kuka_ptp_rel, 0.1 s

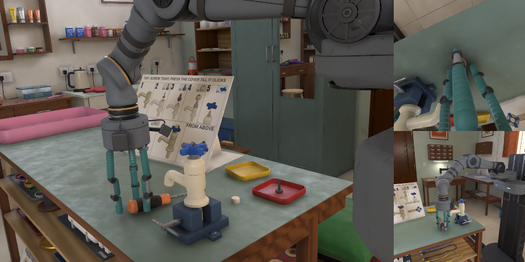R joints -6 -1 71 60 -15 57 -119, 693 75 24, 0 0 -100, 93 36 0, 54. Torso joints 809. Base. Camera 24 435 365, 75 -62 -24, -65 -76 -6

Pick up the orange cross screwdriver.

PTP_REL {A1 0.00, A2 0.00, A3 0.04, A4 -0.09, A5 -0.01, A6 0.09, A7 -0.03}
GRIP(38.4)
